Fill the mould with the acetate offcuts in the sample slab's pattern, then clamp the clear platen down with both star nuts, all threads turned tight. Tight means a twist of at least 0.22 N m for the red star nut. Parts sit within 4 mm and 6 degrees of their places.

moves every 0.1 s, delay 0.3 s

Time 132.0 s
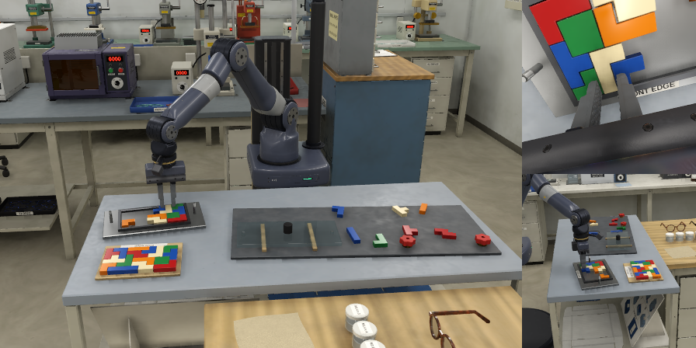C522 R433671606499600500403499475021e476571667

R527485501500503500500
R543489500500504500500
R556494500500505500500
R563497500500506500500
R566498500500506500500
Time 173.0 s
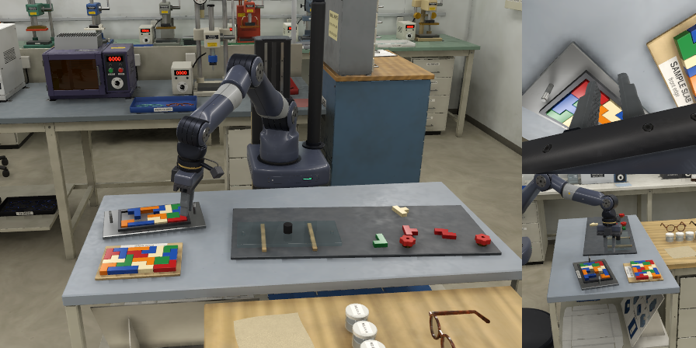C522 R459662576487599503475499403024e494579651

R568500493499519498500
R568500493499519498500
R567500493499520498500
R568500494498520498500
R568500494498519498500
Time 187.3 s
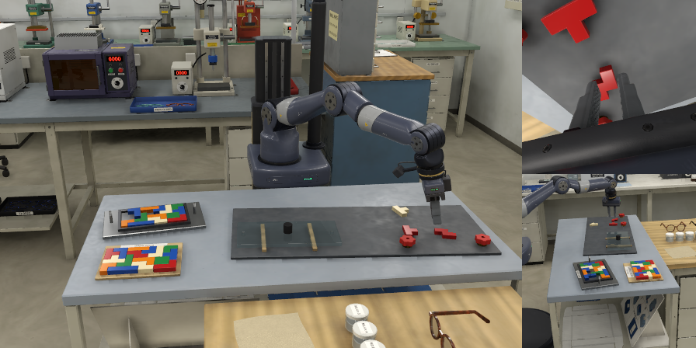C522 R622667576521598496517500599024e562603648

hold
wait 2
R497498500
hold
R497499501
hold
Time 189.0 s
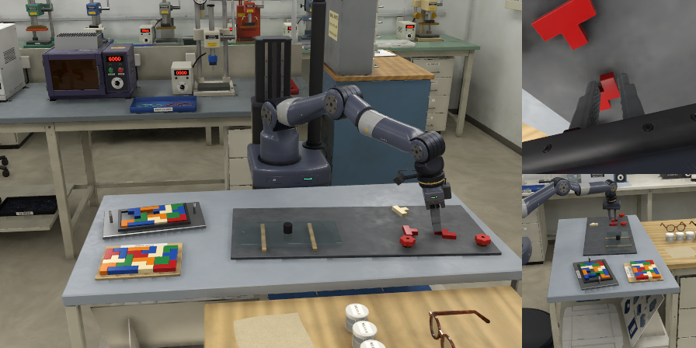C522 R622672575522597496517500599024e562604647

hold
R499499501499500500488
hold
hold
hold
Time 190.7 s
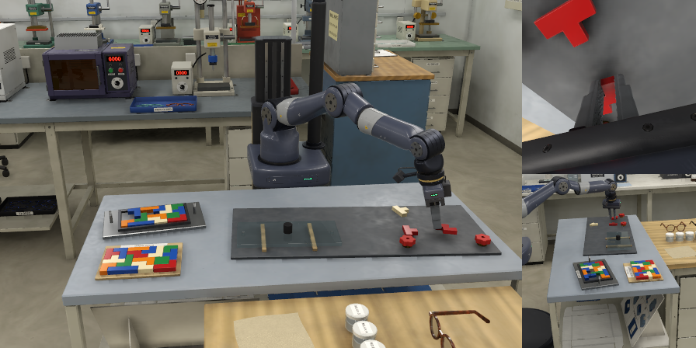C522 R622667575522597496517500598016e562601648

R466491506501483500500
R452494509500475499500
R441497511500469499500
R435499511500466500500
R433499511500464500500
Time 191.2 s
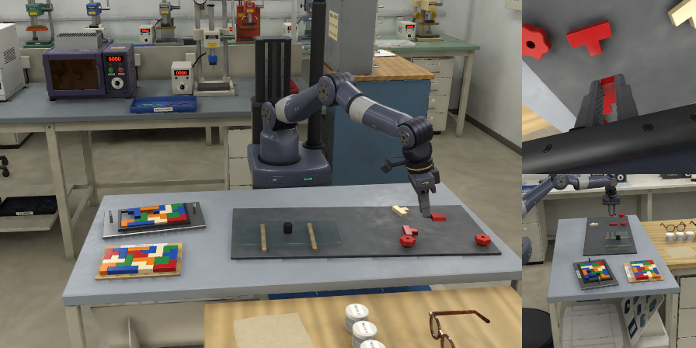C522 R608661577522597502491500600016e554590649

R432499512500464500500
R432499512500464501500
R432499511500464501500
R432499511501464500500
R432499511501464500500
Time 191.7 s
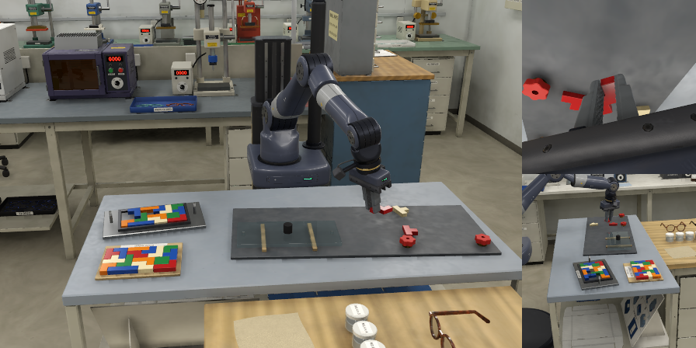C522 R572661582517597515432501573016e537578650

R432499510500464501500
R431498510500464501500
R432499509500464500500
R433499509500465500500
R432500509500465501500
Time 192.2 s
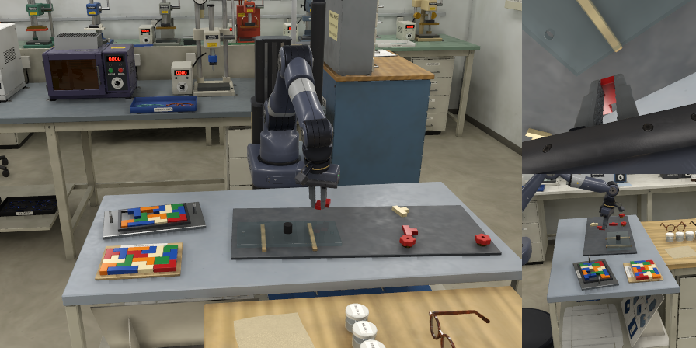C522 R534661587503597523401500514016e523573652

R431499509500464501500
R432499508500464500500
R432499508500464500500
R431499508499464500500
R433499508499464501500
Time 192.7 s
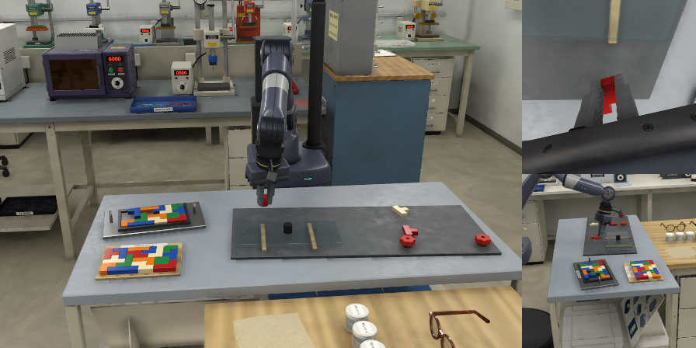C522 R498661591489597520413501450016e510569656

R433499507499464501500
R433499507500464501500
R434499507500465500500
R434501507500465500500
R439503506499466500500
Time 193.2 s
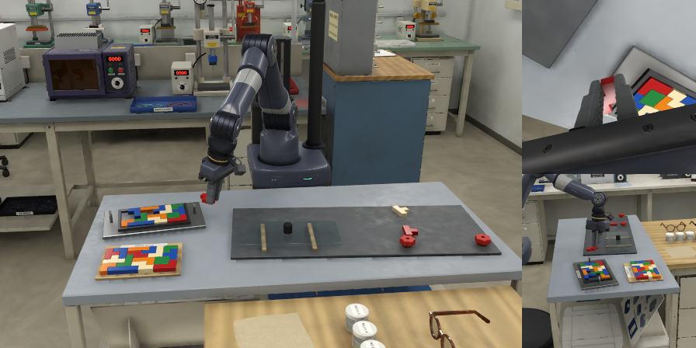C522 R461661594479597509463500407016e496567661

R448506505499471501500
R460508504499478501500
R476509502500486501500
R489509502500493500500
R497508501
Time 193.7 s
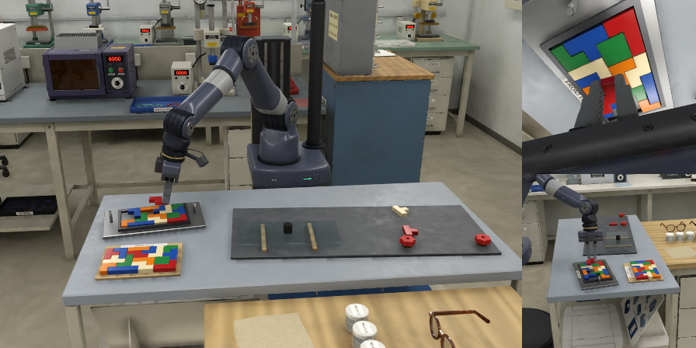C522 R430663596478597496519500402016e482570664

R499505501
hold
hold
hold
R501499500
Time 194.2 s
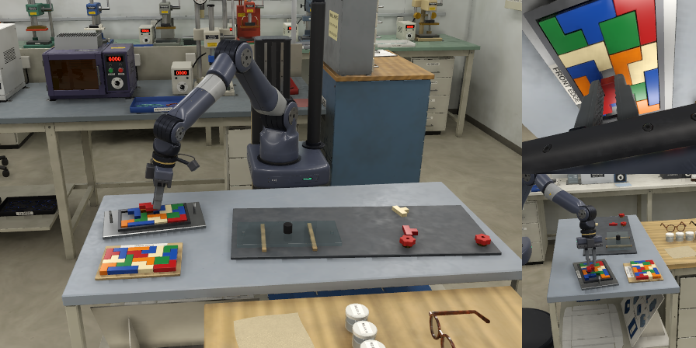C522 R427667596478597494525500403016e479572664

hold
R501501501
R502502501
R502503501
R501503501
R500503501
R500503500
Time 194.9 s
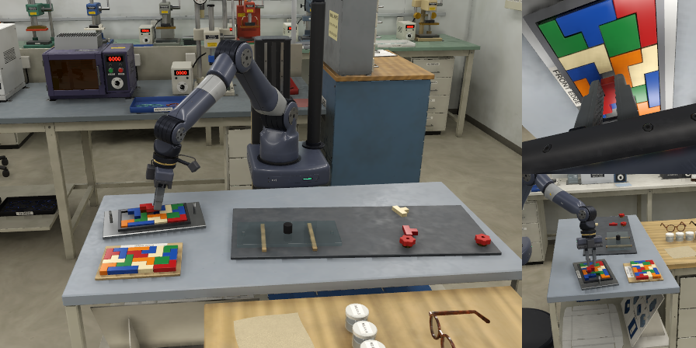C522 R428668596478597494525500403016e480572663

R500504500
R500503501
hold
hold
R500500500
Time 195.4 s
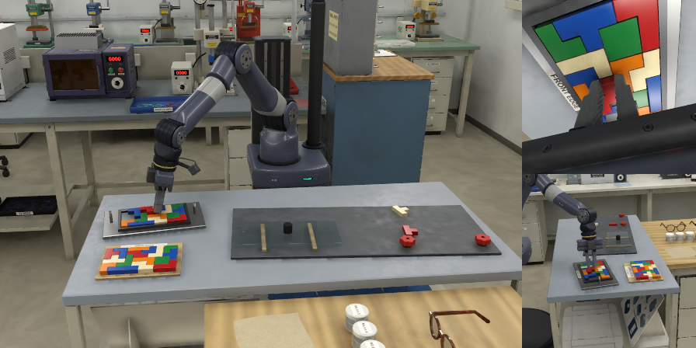C522 R427670596478597494525500403016e479573663

hold
hold
R501499501499500501510
R501499501499500501505
R500499501500500500500
hold
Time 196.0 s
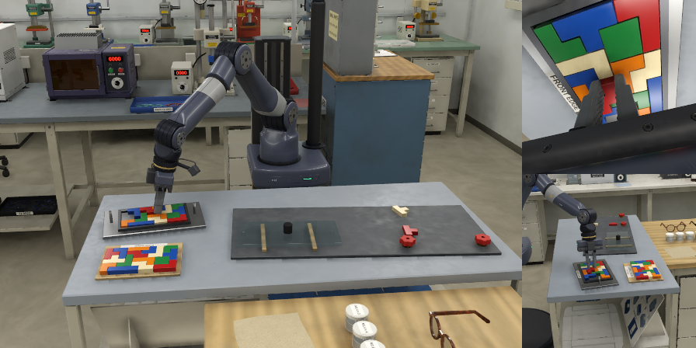C522 R427671596478597494525500403016e479573663

R501499501
R504495500500501500500
R508491499500503500500
R519487498500506499500
R533484497500510499521
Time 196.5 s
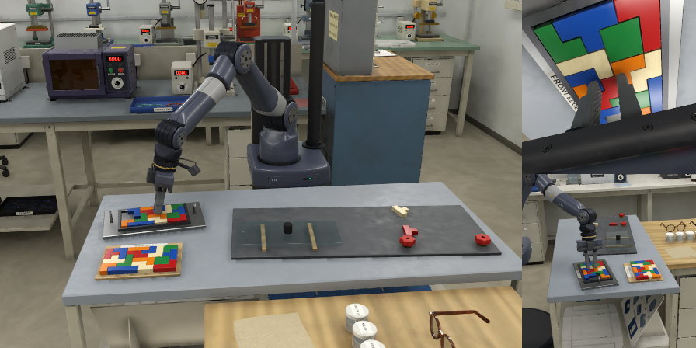C522 R428670596478597494524500403021e480572663

R548483494500514498500
R559485493500517498500
R564490492500519498500
R565495492500520497500
R566498492500520497500
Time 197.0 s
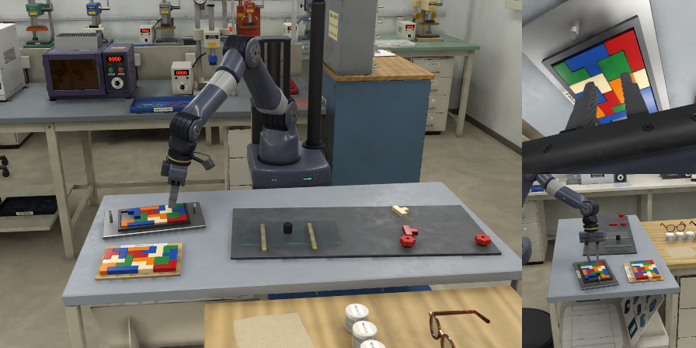C522 R445663594479598498506499400039e490566664

R566499491500520497500
R567500491499521497500
R566501491499521497500
R565500492499520497500
R565500491499520497500
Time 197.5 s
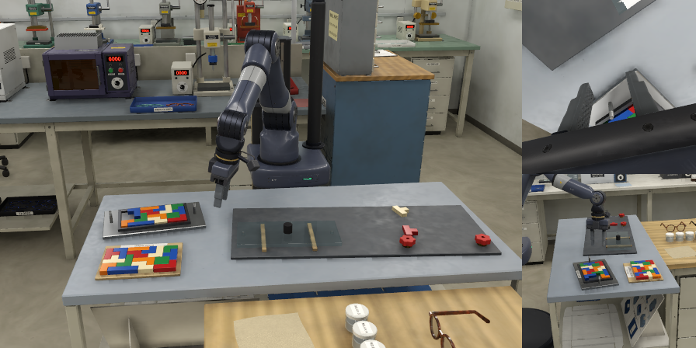C522 R481661590484599505469500405042e506565661

R565499491498520498500
R566500491498520498500
R565500491498520498500
R565500490498520498500
R564499491498520498500
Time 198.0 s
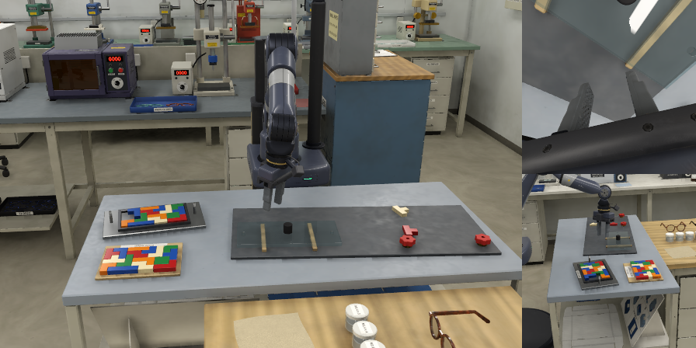C522 R517661586490599507436499423042e520567657

R565500491497520498500
R565500490497520498500
R565500490497520498500
R565500490497520499500
R564499490497520499500
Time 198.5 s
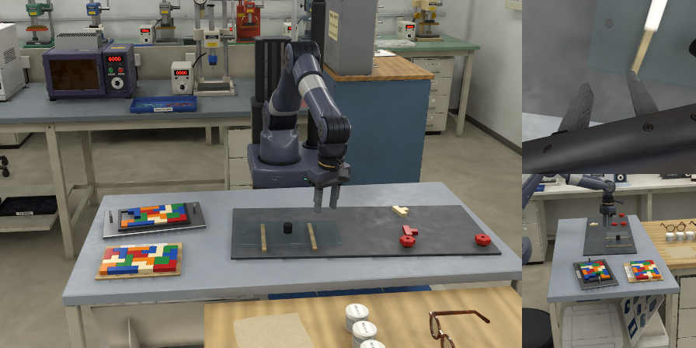C522 R554662581496600506412499453042e536574653

R563501491497519499500
R560503491497519499500
R551506493498516499500
R539508494498512499500
R522508496499507499500
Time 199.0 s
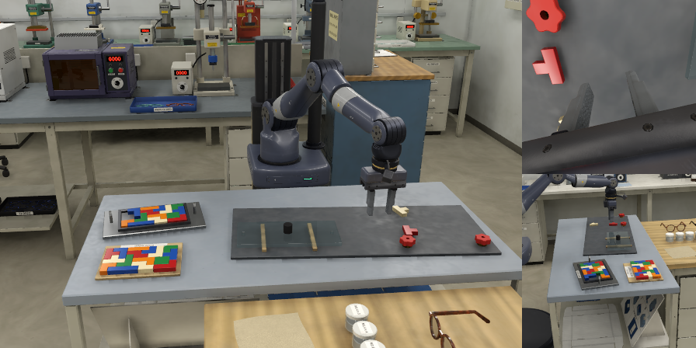C522 R589662576498600502401499488042e553590649

R510508498499504499500
R503507500
R500504501
R499502500500500500500
hold
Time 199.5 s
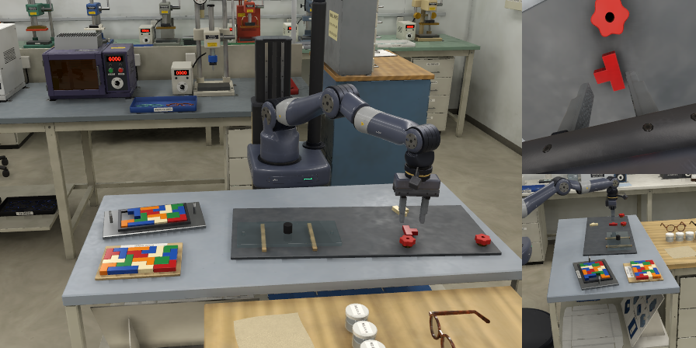C522 R605667574500600500400500505042e560603646

hold
hold
R498501501
R498505502500499500500
R499508501
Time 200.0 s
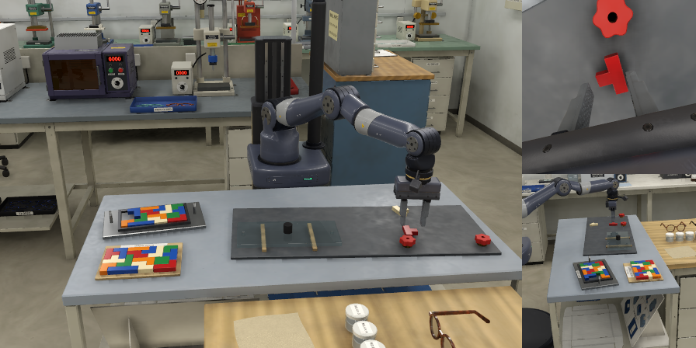C522 R605668574499600500400499505042e560603646

R499509501
R499507501
R499504501
R499503501
hold
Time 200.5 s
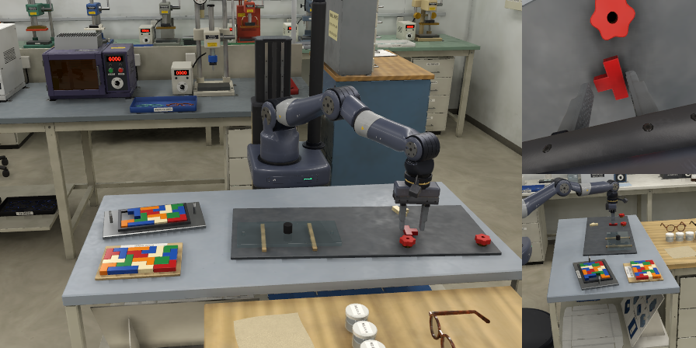C522 R604672574499600500400499504042e560604646

R499500501
R499499501499500500488
hold
hold
R499499500
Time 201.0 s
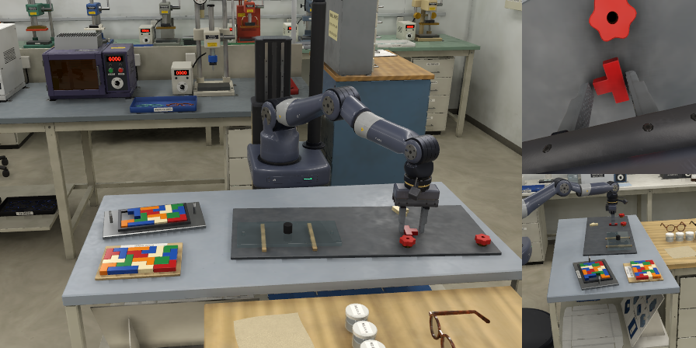C522 R604674574499600499400499504037e560603646

hold
R499499501500500499495
hold
hold
hold
